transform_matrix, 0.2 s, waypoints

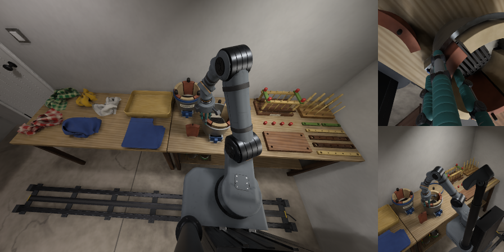R 527 86 190, 5 -10 -99, 100 0 5, 43. Base. Camera 10 173 900, 54 3 -84, 6 -100 0
matrix: 0.005 0.999 0.053 0.527 0.995 0.000 -0.098 0.086 -0.098 0.053 -0.994 0.190; gripper: 0.043
base: 0.000 0.000 0.000

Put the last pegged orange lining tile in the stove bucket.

matrix: -0.004 0.999 0.047 0.526 0.995 0.009 -0.094 0.087 -0.095 0.046 -0.994 0.203
base: 0.000 0.001 0.000
